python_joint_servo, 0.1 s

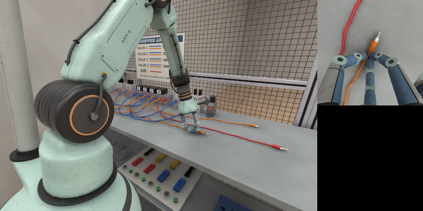R joints -2 30 112 146 -38 27, 439 -71 16, -2 -34 -94, -100 -5 4, 5, tips 0 -18 146, 8 2 148, -4 3 147. Torso joints 286. Base. Camera -149 -323 366, 74 58 -34, 61 -79 -2
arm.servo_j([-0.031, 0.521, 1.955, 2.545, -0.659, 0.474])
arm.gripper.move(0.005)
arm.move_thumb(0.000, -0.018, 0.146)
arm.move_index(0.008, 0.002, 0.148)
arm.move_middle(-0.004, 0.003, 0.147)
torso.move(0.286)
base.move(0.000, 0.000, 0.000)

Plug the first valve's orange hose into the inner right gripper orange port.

arm.servo_j([-0.029, 0.533, 1.951, 2.548, -0.662, 0.470])
arm.gripper.move(0.000)
arm.move_thumb(0.000, -0.013, 0.146)
arm.move_index(0.000, 0.000, 0.147)
arm.move_middle(0.000, 0.000, 0.147)
